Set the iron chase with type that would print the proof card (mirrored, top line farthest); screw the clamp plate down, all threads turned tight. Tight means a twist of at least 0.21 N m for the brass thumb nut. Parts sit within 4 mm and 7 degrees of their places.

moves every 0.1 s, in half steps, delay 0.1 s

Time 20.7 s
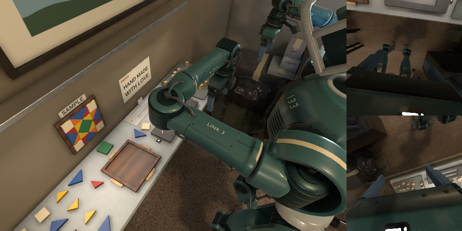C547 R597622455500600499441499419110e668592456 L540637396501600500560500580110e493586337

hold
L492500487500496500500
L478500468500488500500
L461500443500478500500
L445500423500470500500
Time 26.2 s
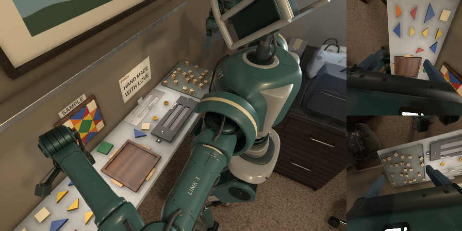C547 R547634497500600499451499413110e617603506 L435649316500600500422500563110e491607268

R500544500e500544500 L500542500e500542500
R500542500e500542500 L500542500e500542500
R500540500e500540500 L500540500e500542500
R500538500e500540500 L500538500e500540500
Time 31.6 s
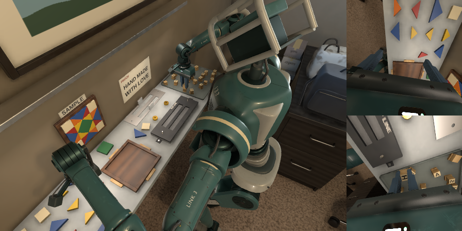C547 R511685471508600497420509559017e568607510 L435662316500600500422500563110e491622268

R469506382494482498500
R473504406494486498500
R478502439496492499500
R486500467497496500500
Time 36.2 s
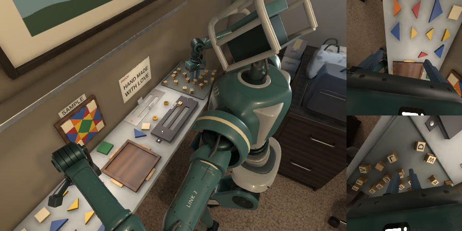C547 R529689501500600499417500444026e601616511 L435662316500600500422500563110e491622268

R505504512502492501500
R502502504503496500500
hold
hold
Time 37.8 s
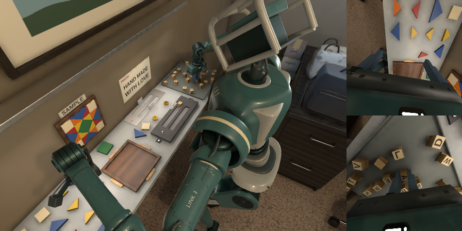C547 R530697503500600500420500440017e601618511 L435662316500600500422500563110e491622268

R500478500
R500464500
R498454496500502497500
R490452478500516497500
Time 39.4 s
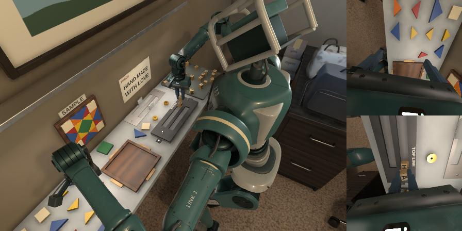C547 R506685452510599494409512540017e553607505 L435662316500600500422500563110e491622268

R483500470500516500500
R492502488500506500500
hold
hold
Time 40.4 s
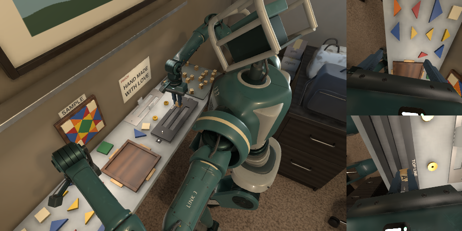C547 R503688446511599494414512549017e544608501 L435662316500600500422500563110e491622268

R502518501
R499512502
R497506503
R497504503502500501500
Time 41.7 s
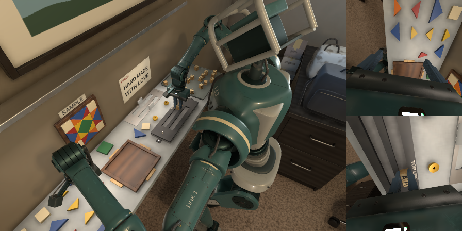C547 R503694447501600501413500550017e545609501 L435662316500600500422500563110e491622268

R500500500500500500509
hold
R500500500
R500496500
R500480500
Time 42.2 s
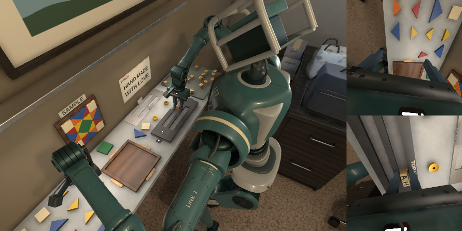C547 R503694447501600501413500550026e545609501 L435662316500600500422500563110e491622268

R503462505e513474500
R515460526
R531466553 L500500500
R546480584
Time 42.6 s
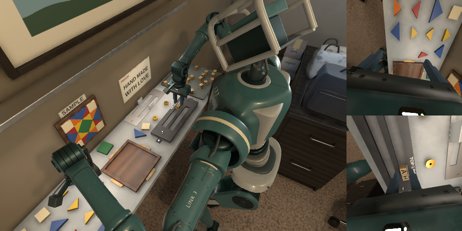C547 R504688449500600501413500550026e549605502 L435662316500600500422500563110e491622268

R558492605
R565500615e633518535
R566502620e638522523
R568504621
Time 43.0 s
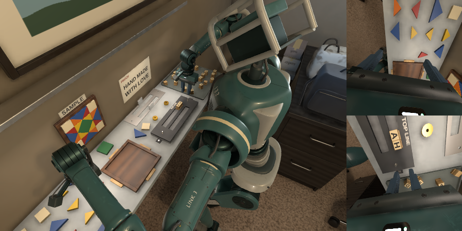C547 R518686473500600500413500550026e581608512 L435662316500600500422500563110e491622268

R568504621
R568502621501498498500
R569502622
R568506621
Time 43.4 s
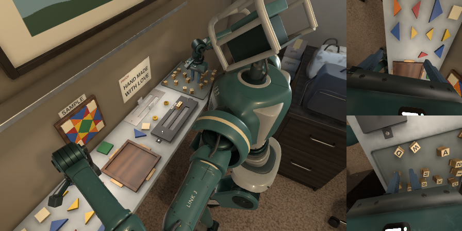C547 R532686498500600499413500549026e607618510 L435662316500600500422500563110e491622268

R565508618
R557510603
R545512580
R528512553
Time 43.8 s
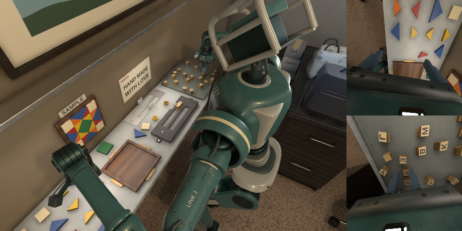C547 R544688519500600499413500549026e617622506 L435662316500600500422500563110e491622268

R515508531
R507504514
R503502505
R500500503500500500500
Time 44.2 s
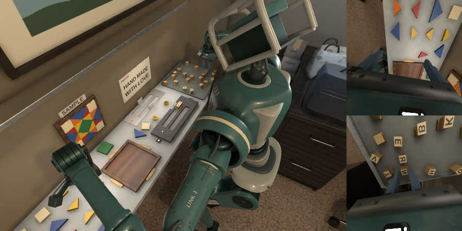C547 R548690526500600500413500549026e619623505 L435662316500600500422500563110e491622268

hold
hold
hold
R498510499
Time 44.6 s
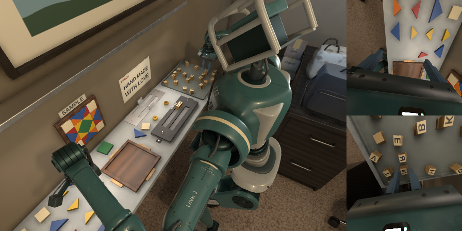C547 R548690527500600500413500549026e619623505 L435662316500600500422500563110e491622268

R500522497
R501528498500498500500
R500528500
R499520502
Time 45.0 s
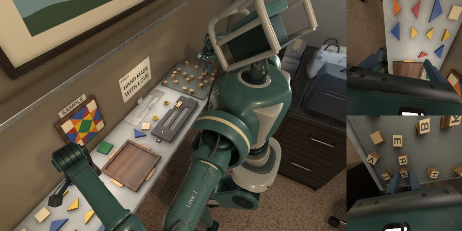C547 R548695527500600500412500548026e618623506 L435662316500600500422500563110e491622268

R500514500500500500483
hold
hold
hold
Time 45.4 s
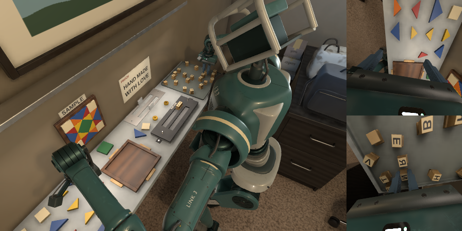C547 R548697527500600500412500548017e618623506 L435662316500600500422500563110e491622268

R500498500
R500490500
R500478500
R500464500
R498454496
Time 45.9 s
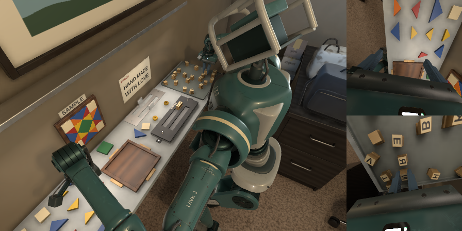C547 R548693527500600500412500548017e619623505 L435662316500600500422500563110e491622268

R488452480
R474456457498502499500
R457470427498502496500
R445488404498500496500
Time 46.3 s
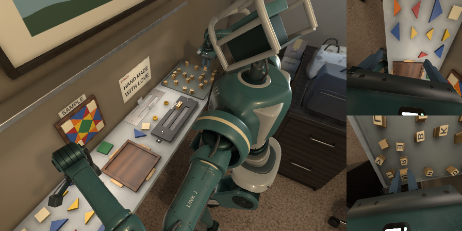C547 R545684520501600500413501549017e616622507 L435662316500600500422500563110e491622268

R439500393498500496500
R437504392495500496500
R439504390
R439504390497500497500e402472516
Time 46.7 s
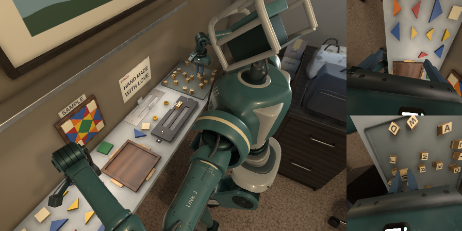C547 R533683501504600499413504549017e605618511 L435662316500600500422500563110e491622268

R439504390497500497500e390466509
R437504392497500497500
R437504392495500496500
R437504392
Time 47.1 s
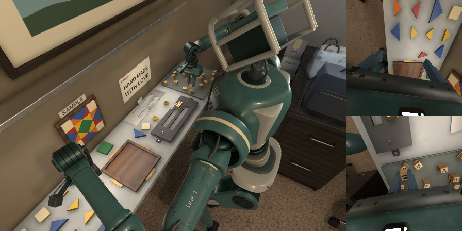C547 R519684474507600497413508549017e574611512 L435662316500600500422500563110e491622268

R437504392497502497500e378486470
R439504393497502497500
R447502405497500497500
R457502421496500499500
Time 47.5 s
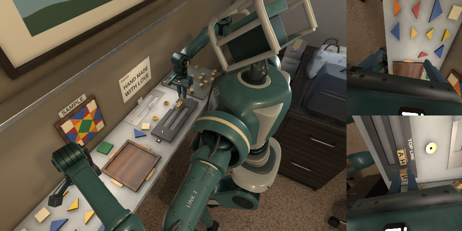C547 R506685452510599495414511549017e549610504 L435662316500600500422500563110e491622268

R470500448
R482500472
R492500488
hold
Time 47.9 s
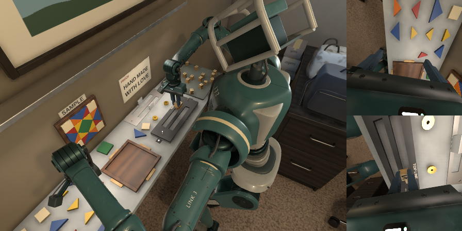C547 R501685442510599494414512549017e542610500 L435662316500600500422500563110e491622268

R500500500
hold
hold
R499514502501500498500
R500528503
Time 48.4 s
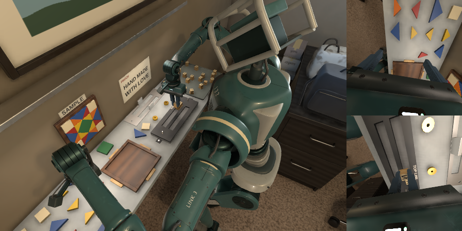C547 R500685442510599494414512549017e542610499 L435662316500600500422500563110e491622268

R502532501501500498500
R500524500
R500516500
R499512502
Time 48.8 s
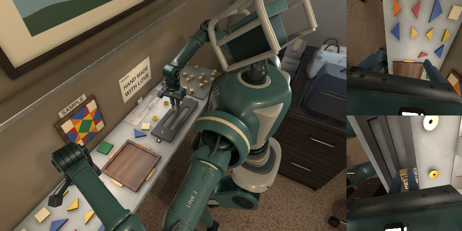C547 R500692442511599495414513549017e540614499 L435662316500600500422500563110e491622268

R497506503
R497504503502500501500
R499504504505500507500e502492501
R500508503507500511500e501486498
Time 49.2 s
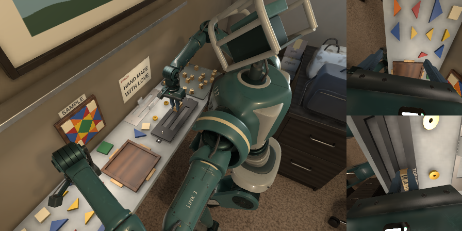C547 R500693442511599495414512549017e540614499 L435662316500600500422500563110e491622268

R502508504508500515500e504490501
R502510504508500515500
hold
hold
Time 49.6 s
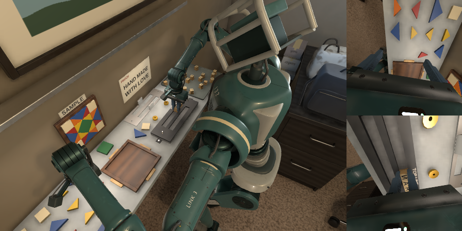C547 R501694443501600501413501550017e541612499 L435662316499600500422500563110e491622268

hold
R500500500502500501510
R500500500502500501509
hold
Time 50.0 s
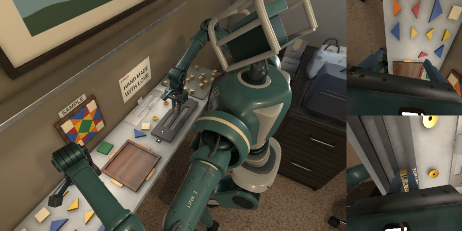C547 R501694443501600501413500550021e541612499 L435662316500600500422500563110e491622268

hold
R500490500
R500470500
R510458513500492500500
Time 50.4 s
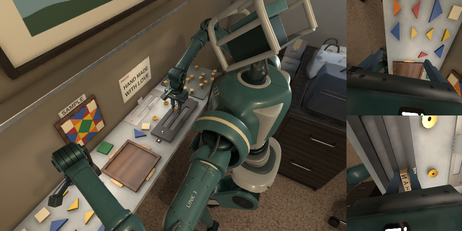C547 R501693443501600501413500550026e541612499 L435662316500600500422500563110e491622268

R523462538498476499500
R538476566498462499500
R551490585500454500500
R557500593500452500500e613504543
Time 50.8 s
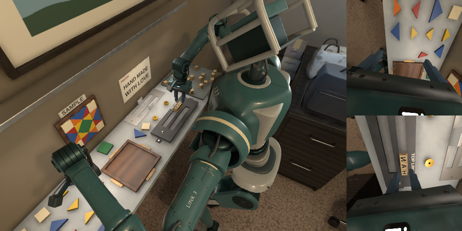C547 R507686453500600500405500531026e551609504 L435662316500600500422500563110e491622268

R559506595500450500500e616508533
R554510591500452500500e610512522
R549514581501456498500e598520515
R536514562501466498500e570518507
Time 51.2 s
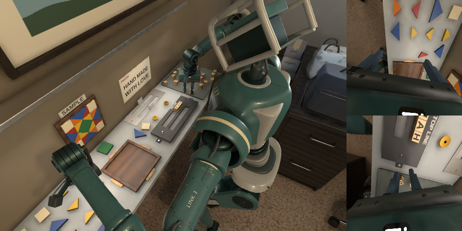C547 R520688474499600500400499492026e581612513 L435662316500600500422500563110e491622268

R523512538501478498500
R512506520501488498500
hold
R500500503
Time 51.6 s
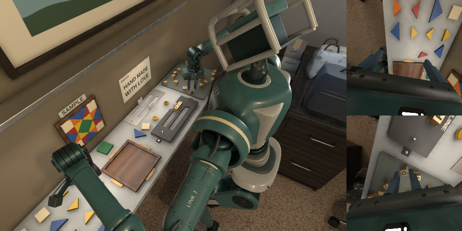C547 R523689479500600500402500481026e587614513 L435662316500600500422500563110e491622268

hold
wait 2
R500510503
R502520504
R502528504500502500500
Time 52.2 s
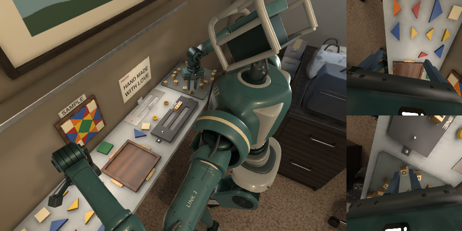C547 R523691480500600500402500482026e587614513 L435662316500600500422500563110e491622268

R502528501
R500522500
R500514500
hold
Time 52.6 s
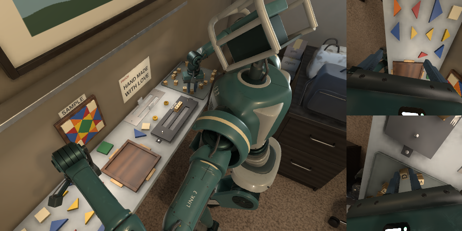C547 R523696480500600500402500482026e586616513 L435662316500600500422500563110e491622268

hold
R500500500500500500483
hold
hold
hold
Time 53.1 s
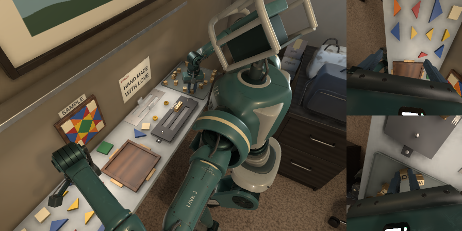C547 R523696480500600500402500482017e586616513 L435662316500600500422500563110e491622268

R501498498
R501488498
R500478500
R500464500
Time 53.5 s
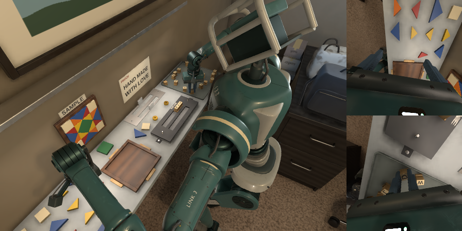C547 R524695480500600500402500482017e586616513 L435662316500600500422500563110e491622268

R497454497500502500500
R487454478498512499500
R474460457498524496500e449470496
R459476434497534495500e420468492
